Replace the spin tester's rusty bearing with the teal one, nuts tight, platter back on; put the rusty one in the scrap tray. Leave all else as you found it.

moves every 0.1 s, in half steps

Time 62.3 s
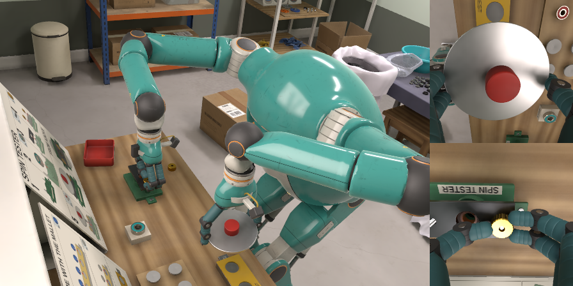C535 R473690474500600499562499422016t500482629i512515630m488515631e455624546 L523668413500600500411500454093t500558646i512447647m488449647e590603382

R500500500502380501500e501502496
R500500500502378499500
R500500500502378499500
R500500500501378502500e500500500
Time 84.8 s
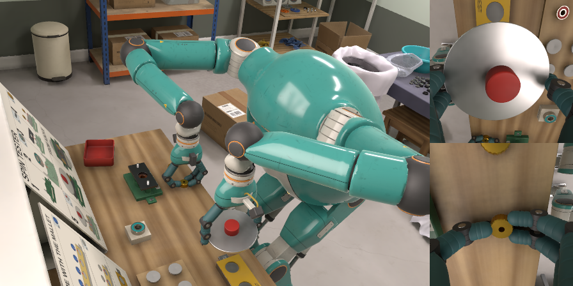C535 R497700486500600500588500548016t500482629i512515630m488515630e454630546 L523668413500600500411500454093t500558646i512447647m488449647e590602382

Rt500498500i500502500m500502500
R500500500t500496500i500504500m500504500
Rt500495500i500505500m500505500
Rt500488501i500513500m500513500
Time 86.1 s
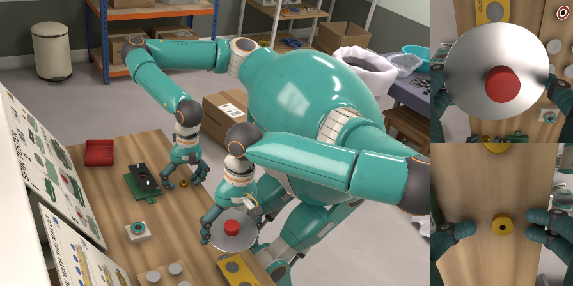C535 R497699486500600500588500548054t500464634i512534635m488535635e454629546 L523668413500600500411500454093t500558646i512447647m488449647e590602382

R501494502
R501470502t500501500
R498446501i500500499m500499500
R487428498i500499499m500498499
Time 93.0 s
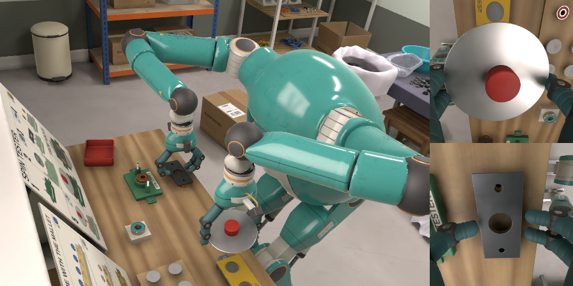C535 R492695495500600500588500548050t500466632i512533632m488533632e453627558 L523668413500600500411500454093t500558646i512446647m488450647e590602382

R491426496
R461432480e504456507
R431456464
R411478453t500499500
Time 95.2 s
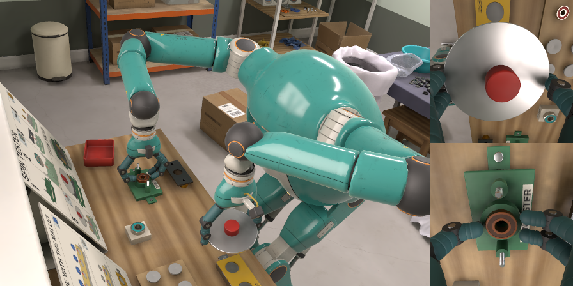C535 R468694482500600500588500548038t500472630i512527630m488527630e453626555 L523668413500600500411500454093t500558646i512446647m488450647e590603382

hold
Rt500504500i500495500
Rt500503500i500495500m500495500
Rt500498500i500495500m500495500
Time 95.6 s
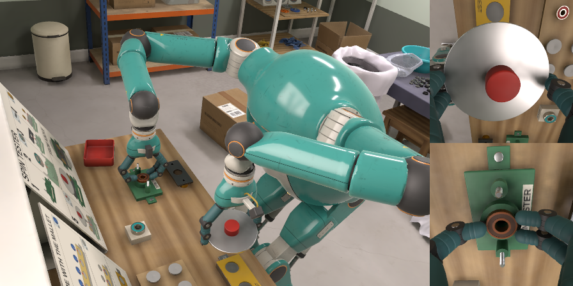C535 R468694482500600500588500548029t500475630i512522630m488522630e453626555 L523668413500600500411500454093t500558646i512446647m488450647e590603382

Ri500495500
Rt500501499i500499500m500499500
Rt500506497i500498498m500498498
Rt500510496i500495497m500496498
Rt500510496i500494497m500494497
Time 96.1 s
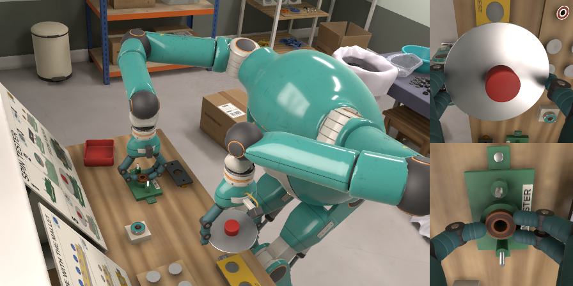C535 R468694482500600500588500548027t500476629i512520631m488520630e453626555 L523668413500600500411500454093t500558646i512446647m488450647e590603382

Rt500510497i500491497m500492497
Ri500491496
R500496500
R501486502m500491496
R501468502
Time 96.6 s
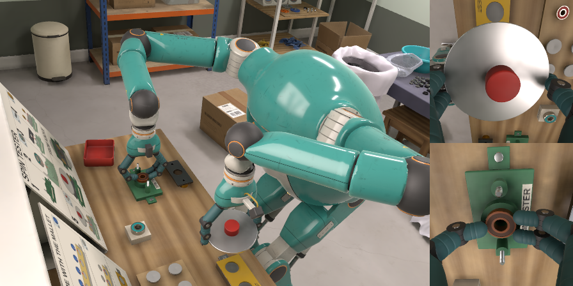C535 R468692482500600500588500548027t500476630i512520631m488520631e453626555 L523668413500600500411500454093t500558646i512446647m488450647e590603382

R497446503
R484442511500520500500
R466460526500554500500
R448480542500582500500e501478546
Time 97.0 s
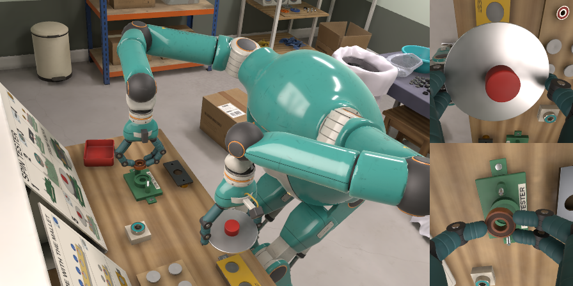C535 R465682485500600500595500531027t500476630i512520631m488520631e454621559 L523668413500600500411500454093t500558646i512446647m488450647e590603382

R434492552500598500500
R429496556499604498500
R429500558499606498500
R429500556500606500500e508492548
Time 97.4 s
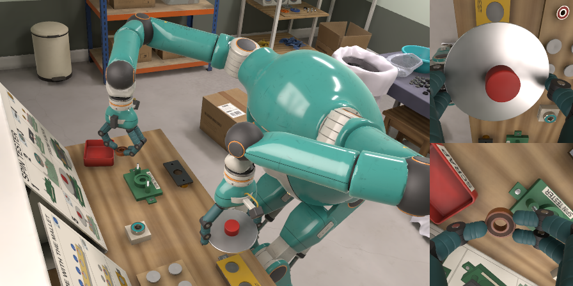C535 R450681497501600500591499458027t500476630i512520631m488520631e454619571 L523668413500600500411500454093t500558646i512446647m488450647e590603382

R429500556501608502500e509490545
R434500552500604500500e509492537
R442502546500600500500
R458512535501576502500
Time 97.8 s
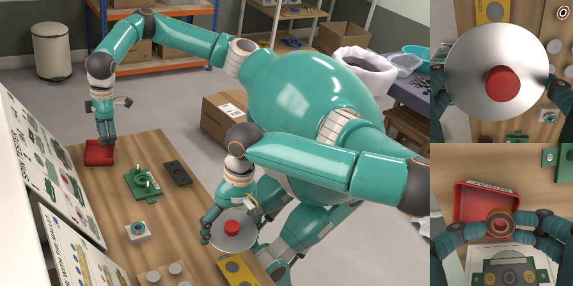C535 R436681508500600500534500406027t500476630i512520631m488520631e456618579 L523668413500600500411500454093t500558646i512446647m488450647e590603382

R473528522501536502500
R485530513500510500500
R493516504
R498504501
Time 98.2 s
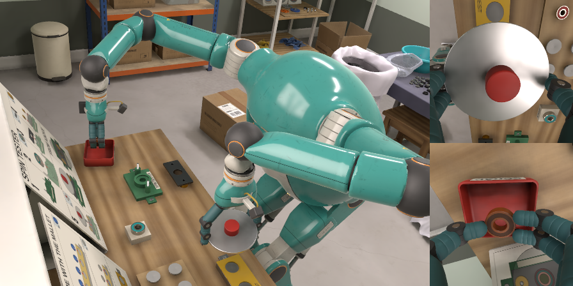C535 R432686511500600500518500402027t500476630i512520631m488520631e456620581 L523668413500600500411500454093t500558646i512446647m488450647e590603382

hold
hold
R503518503
R504534505500498500500
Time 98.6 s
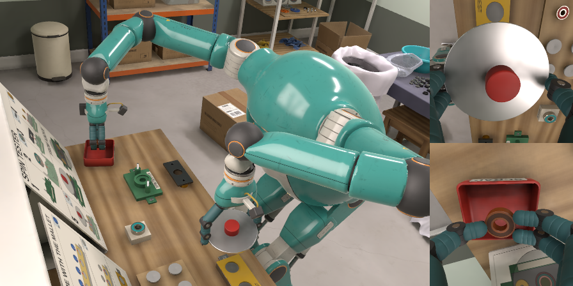C535 R432689512500600500519500402027t500476630i512520631m488520631e456620581 L523668413500600500411500454093t500558646i512446647m488450647e590603382

R502538506
R501532502
R500518500
R500506500
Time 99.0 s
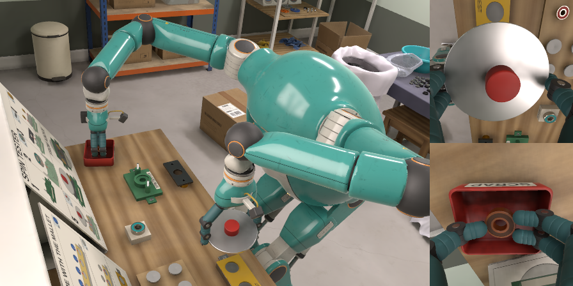C535 R432694512500600500519500402027t500476630i512520631m488520631e456623582 L523668413500600500411500454093t500558646i512446647m488450647e590603382

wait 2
Rt500505497i500496498m500496498
Rt500501500i500499500m500499500
R500498500t500498500i500502500m500502500
Rt500497500i500503500m500503500
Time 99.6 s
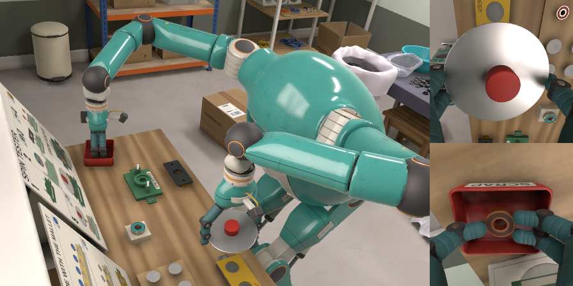C535 R432694512500600500519500402028t500475630i512520631m488520631e456623582 L523668413500600500411500454093t500558646i512446647m488450647e590603382

Rt500495500i500505500m500505500
Rt500497500i500505500m500505500
Rm500504500
Rt500501499
hold
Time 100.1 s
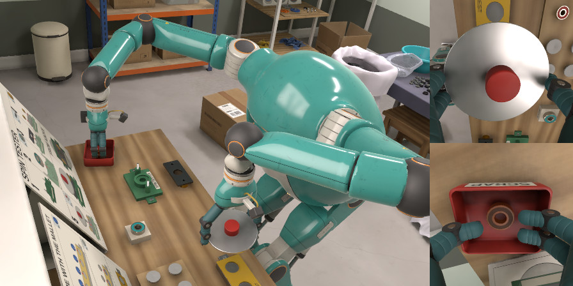C535 R432694512500600500519500402036t500473629i512526631m488526631e456623582 L523668413500600500411500454093t500558646i512446647m488450647e590603382

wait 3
R500498500
hold
R500492500
R500484500
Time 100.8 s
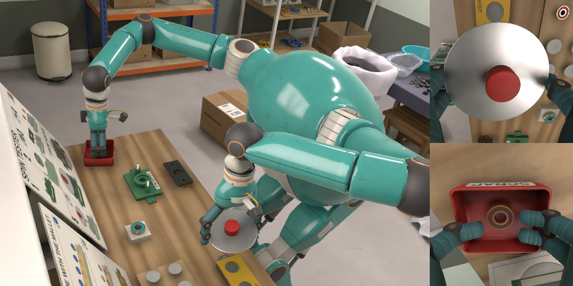C535 R432693512500600500519500402036t500473629i512526631m488526631e456623582 L523668413500600500411500454093t500558646i512446647m488450647e590603382

R505464494500496500500
R510442483500492500500e501474489
R522446460500476500500e498472471
R536472431500450500500
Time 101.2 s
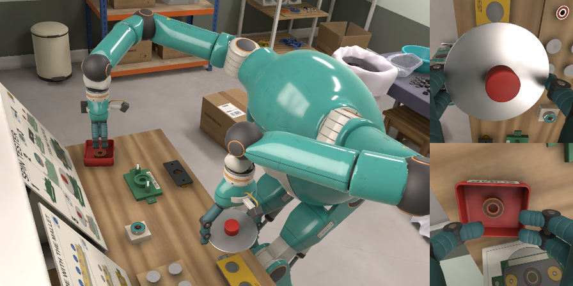C535 R435683508500600500528500404036t500473629i512526631m488526631e456618579 L523668413500600500411500454093t500558646i512446647m488450647e590603382

R546494414502434499500
R549496403500428500500
R550500406500430500500
R550500406500432500500
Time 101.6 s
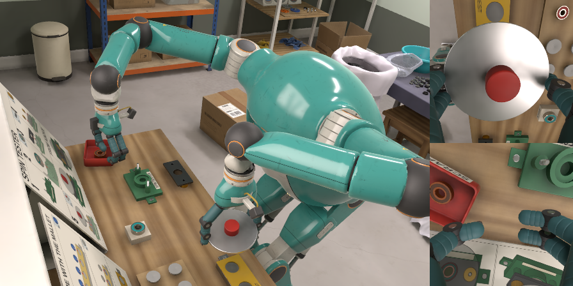C535 R445683488500600500572500430036t500473629i512526631m488526631e454620562 L523668413500600500411500454093t500558646i512446647m488450647e590603382

R549500405500434500500e505504411
R551500404500434500500e512500411
R551500404500432500500e518502405
R552502406500432500500e523508408
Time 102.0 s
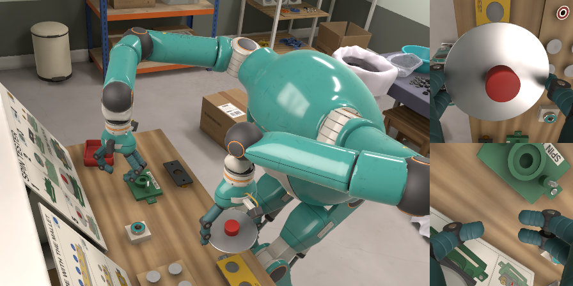C535 R456683468500600501596500473036t500473629i512526631m488526631e456621542 L523668413500600500411500454093t500558646i512446647m488450647e590603382

R551498404498432501500e530508408
R551500404498432501500e537508410
R549500409500430500500e543508413
R545502416500428500500e547508418
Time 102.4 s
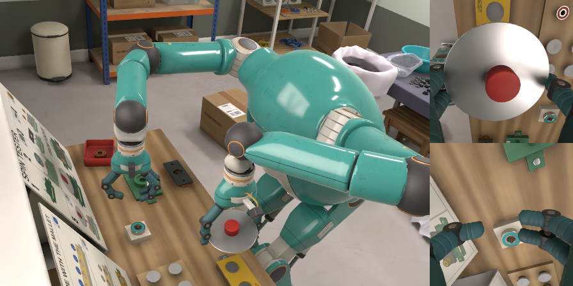C535 R467683447500600500597499524036t500473629i512526631m488526631e464623521 L523668413500600500411500454093t500558646i512446647m488450647e590603382

R535510434498444501500e540508436
R523526456498472501500
R510528478
R504516493
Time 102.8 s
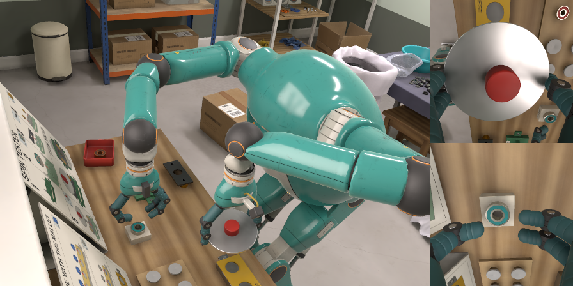C535 R472687437500600500588499548036t500473629i512526631m488526631e471626511 L523668413500600500411500454093t500558646i512446647m488450647e590603382

hold
hold
hold
R495518497t500498500i500502500m500502500
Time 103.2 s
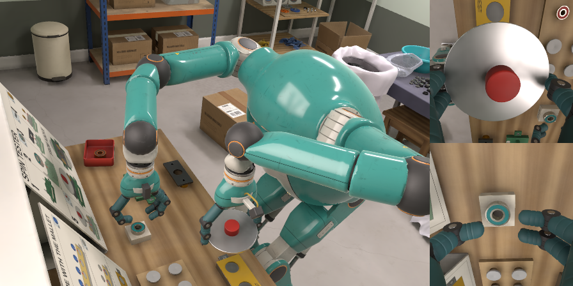C535 R472687437500600500588500548036t500473629i512526631m488526631e471626511 L523668413500600500411500454093t500558646i512446647m488450647e590603382

R492534494
R494538495
R498532499
R500520500
